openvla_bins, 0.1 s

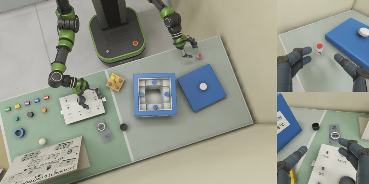R -259 54 1203, 49 73 48, -79 60 -9, 69, tips 0 -44 146, 12 43 147, -12 42 147. L 335 -253 1310, 75 40 53, -39 91 -14, 50, tips 0 34 146, 12 -33 146, -12 -33 147. Base. Camera 1350, 1 -15 -99

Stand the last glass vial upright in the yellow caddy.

128 128 128 128 128 128 140 128 128 128 128 128 128 128 128 128 129 128 128 128 127 127 100 128 128 128 128 128 128 128 128 128 128 128 128
